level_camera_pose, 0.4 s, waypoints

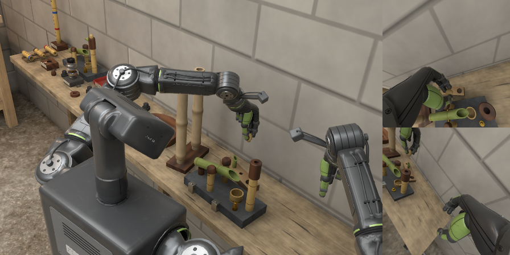R 364 660 798, -2 100 -3, 43 4 90, 46, tips 15 16 124, 24 77 125, 6 77 125, -10 40 66, -22 39 60. L 212 706 1093, 10 99 -13, -56 -6 -83, 11, tips 15 -32 124, 24 -59 125, 6 -57 125, -10 -43 56, -22 -42 51. Base. Camera 971, 2 53 85, 100 -4 0
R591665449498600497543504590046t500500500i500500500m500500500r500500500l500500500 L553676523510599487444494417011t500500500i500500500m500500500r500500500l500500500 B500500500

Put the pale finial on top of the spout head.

Ri500501500 L557674503509599487428497431000t502487496i499507498m500505498
